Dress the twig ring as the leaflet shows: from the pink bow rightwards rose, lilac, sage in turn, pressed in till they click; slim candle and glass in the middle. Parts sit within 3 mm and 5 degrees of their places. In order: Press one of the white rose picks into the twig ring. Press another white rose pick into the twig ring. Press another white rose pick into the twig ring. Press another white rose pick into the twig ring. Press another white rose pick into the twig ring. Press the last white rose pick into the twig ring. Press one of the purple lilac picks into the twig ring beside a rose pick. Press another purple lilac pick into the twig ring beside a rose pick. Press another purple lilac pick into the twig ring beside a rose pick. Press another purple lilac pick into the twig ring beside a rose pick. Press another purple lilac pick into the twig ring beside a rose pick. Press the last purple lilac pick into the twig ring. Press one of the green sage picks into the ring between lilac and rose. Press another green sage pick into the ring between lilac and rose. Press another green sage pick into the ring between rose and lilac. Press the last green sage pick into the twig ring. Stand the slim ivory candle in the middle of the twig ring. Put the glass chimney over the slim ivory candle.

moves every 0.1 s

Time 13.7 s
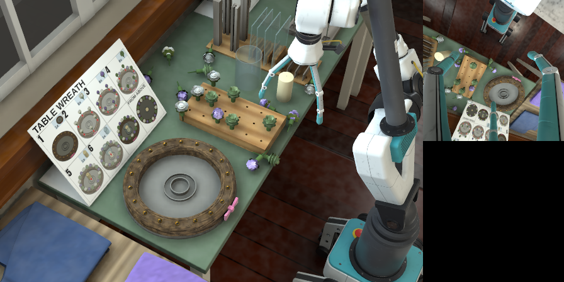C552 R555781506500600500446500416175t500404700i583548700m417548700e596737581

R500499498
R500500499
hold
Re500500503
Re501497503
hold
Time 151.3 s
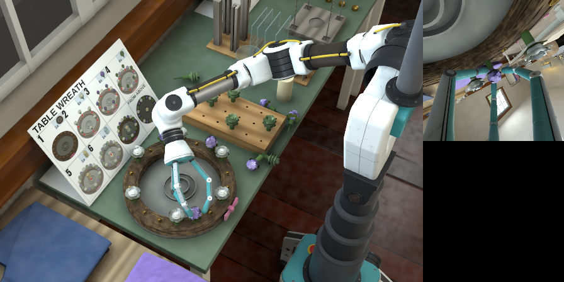C552 R485842455526545415560423478038t500479697i521516699m476515699e549792551

Rt500496500i503502500m498501500
Rt500497500
Rt500499500
Rt500497501i502499500m500499500
Rt500496502i502498500m500499500
Rt500495502i502498500
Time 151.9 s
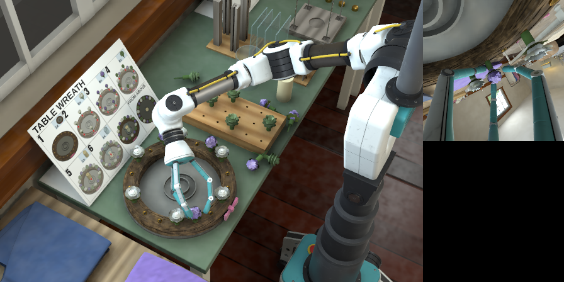C552 R485842455526545415559423478046t500472699i525517699m474515699e549792551

R500497501
R497491510501500500500t500498500i501499500
R494483518503500501500t500499500
R494477520512500503500m499500500
R497474517521499506500
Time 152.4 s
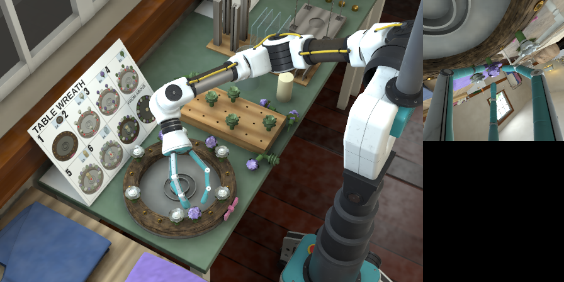C552 R483837461525552419561426472048t500470699i526515699m474515699e549788555

R499472510528499509500
R501474506530499510500e486450516
R500478505523500508500e488458510
R500483506514500504500
R499490505
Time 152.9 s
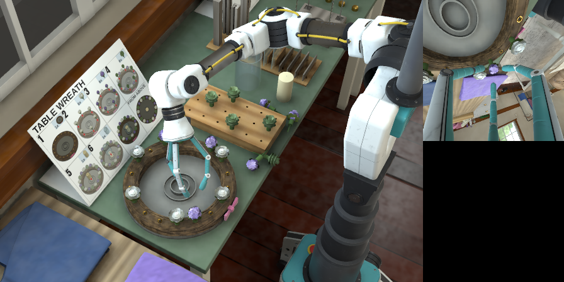C552 R482829466519579441568446450048t500470699i526515699m473515699e544770561

hold
hold
hold
R501499498
B495500500
B482501500
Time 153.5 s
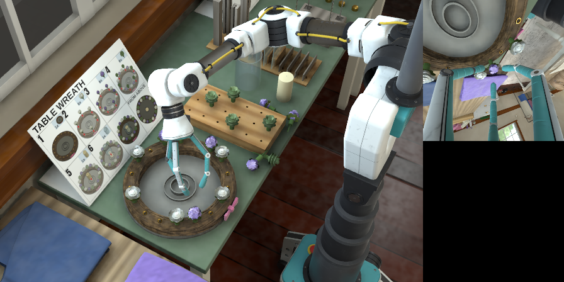C552 R482829467519579442568446450048t500470699i526515699m473515699e545769561

B467502500
B455503500
B449503500
B451502500
B460502500
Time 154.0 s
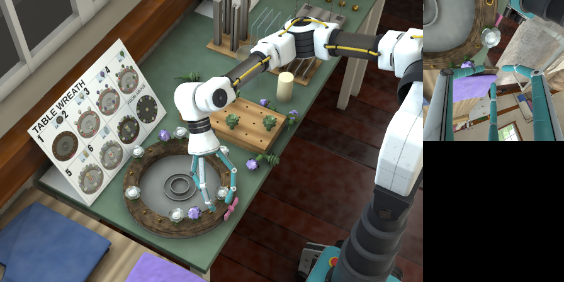C552 R502829453519579442568447450048t500470699i526515699m473515699e563769548

B474501499
hold
R498500500500500500500
R499500500
hold
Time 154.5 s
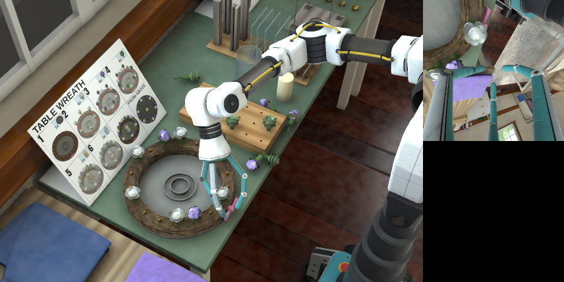C552 R506829450519579442568446450048t500470699i526515699m473515699e569769544

hold
hold
hold
hold
R506500509t500501500
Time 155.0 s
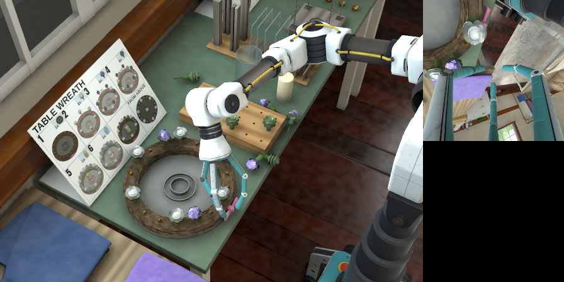C552 R507829450519579442568447450048t500470699i526515699m473515699e569769544

R512501520t500503500i497498500m503498500
R518500532501504498500t500507498i491495498m509495498
R522498537503510495500t500499500i500500501m501500500
R524494540506520489500i503502501e530490537
R524491540508528484500i505503501e531484537
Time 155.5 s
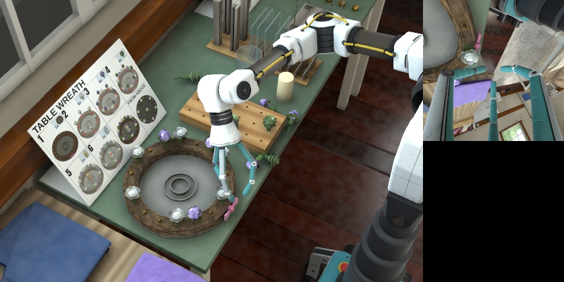C552 R514829463516580442559445441043t500471699i524514700m476514699e578769556

R524489539509535480500m498501501e532481536
R523489537509538479500e533481533
R523490536509539479500e534482531
R523491536508540479500e536482529
R523492537507540480500e539484528
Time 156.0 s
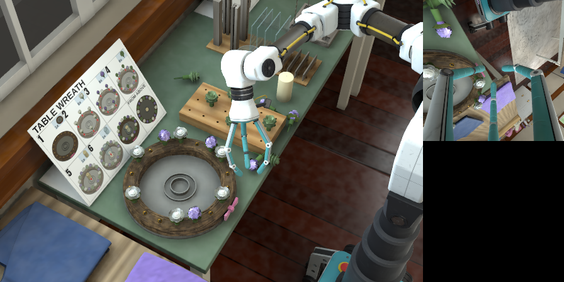C552 R523825479510583445506445417047t500470699i526515700m474515700e594760571

R523493539506540480500e540484526
R524496539505540481500e542485524
R525498540505540481500
R525499541504539482500
R525500542503539482500
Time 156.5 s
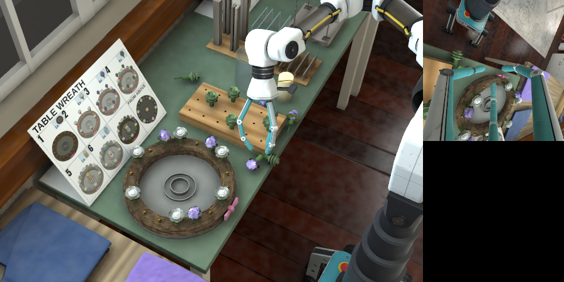C552 R534823499501586449436461433047t500470699i526515700m474515700e613754582

R525502542503539482500
R525503542502539483500
R526504542502539483500e548491510
R526505542501539484500e550492508
R526507542500540484500e548493505
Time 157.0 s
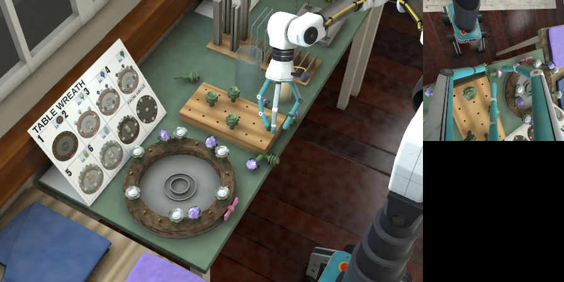C552 R544825517494588453404482478047t500470699i526515700m474515700e634750587

R525508542500540485500e548494503
R525510541499540485500
R524511540498540485500
R524513539498541486500
R524514538497541486500
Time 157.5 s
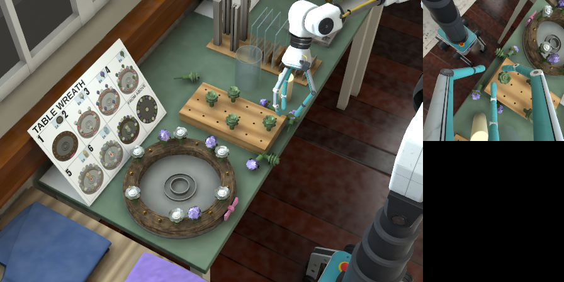C552 R555830538486589457410507544047t500470699i526515700m474515700e654749587

R524516537496542486500
R522517536496542487500
R521519534495541487500
R519520530495539488500
R516520525496532491500
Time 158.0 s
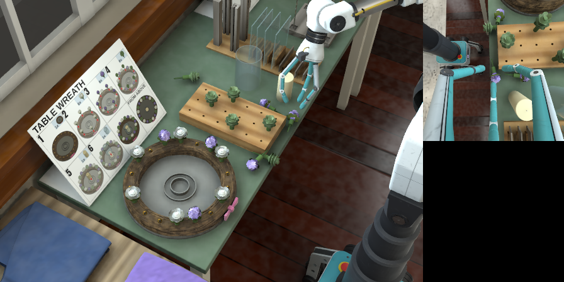C552 R565839554478590462457526586047t500470699i526515700m474515700e669749584

R512520519497524493500
R506519510498514496500
R502518503
R499512499
hold
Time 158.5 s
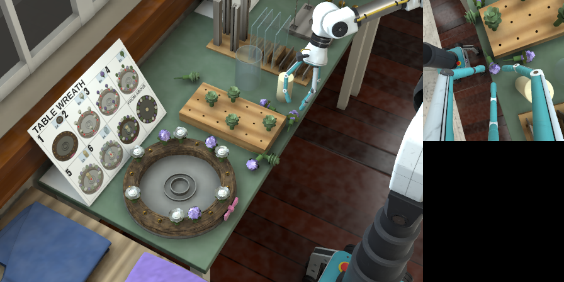C552 R567847559476590464479532592047t500470699i526515700m474515700e671750583

hold
hold
R498506495e497500501
R495513492e492503502
R493518490e488504503
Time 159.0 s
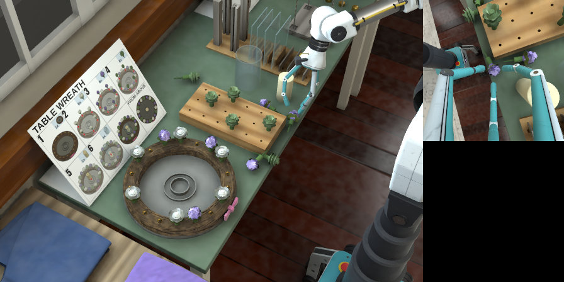C552 R566851558476590464479531593047t500470699i526515700m474515700e670751584

R494519490
R495517491
R496514492t500502500i498498500m503498500
Rt500504500i496497500m505497500
Rt500504500i496497500
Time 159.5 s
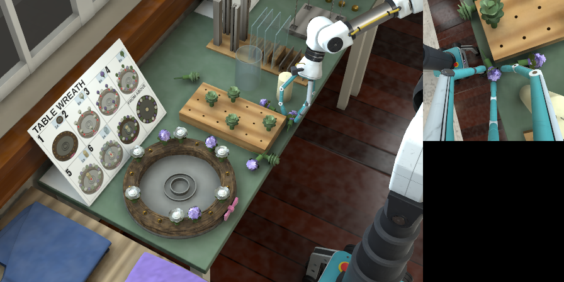C552 R564857555476590464479531593040t500473699i523513700m478513700e665753585

R500500498t500504500i496498500m505497500
Rt500504500i495498500m505497500
Rt500500501i499500500m501500500
Rt500506498i491495497m509495497
Rt500513496i482490494m517490494
Rt500518494i476487491m524487491
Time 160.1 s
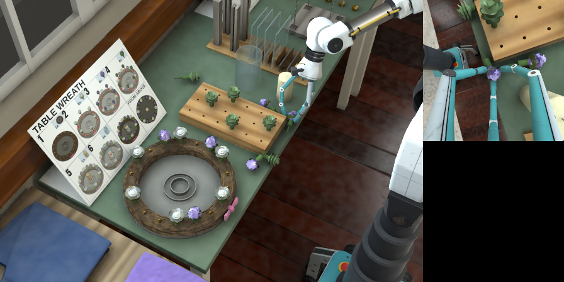C552 R564857555476590464479531593035t500476699i521512699m480511700e665753585

hold
Ri477487491
Ri477486491m523487491
R500497499
R501487501
R500475501501499501500
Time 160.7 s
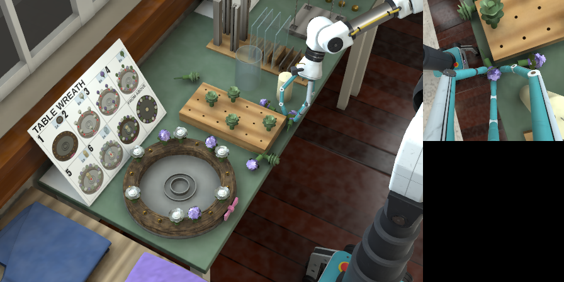C552 R564856555476590464479531593034t500477698i521512699m480511699e666753585

R495464497501493504500
R487457490501486508500
R478454482501479512500
R471452475502474515500
R466454471502471517500
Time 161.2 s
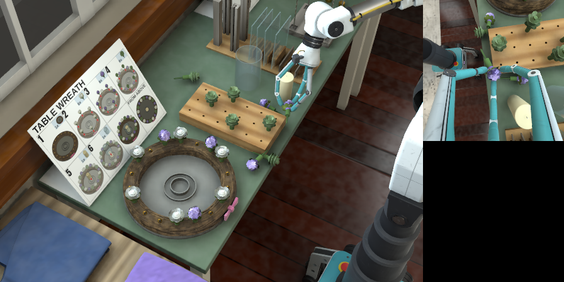C552 R557838551472587460455525586034t500477698i521512699m481511699e665750585

R463456469503471518500
R461459467503471519500e474494505
R460462465503472520500
R458465463504472521500
R456469462504473521500
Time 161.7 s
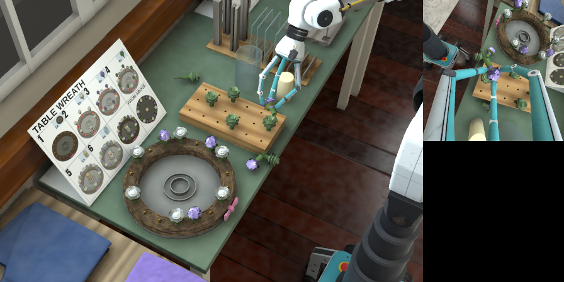C552 R540820536467581451418502558034t500477698i521512699m481511699e652748587

R455472461504474521500
R454475460504475522500
R453478459505475522500e457505497
R452481458505476523500e456505495
R450483457506476523500
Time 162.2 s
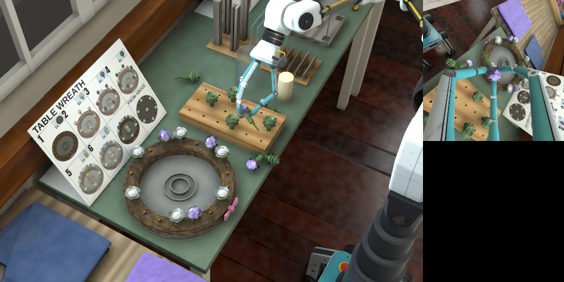C552 R518809519463573443407469521034t500477698i521512699m481511699e632750587

R450486456506477524500
R450490456506478524500
R451492457506479525500
R451495457507479526500e456516482
R450498457507479526500e456517479
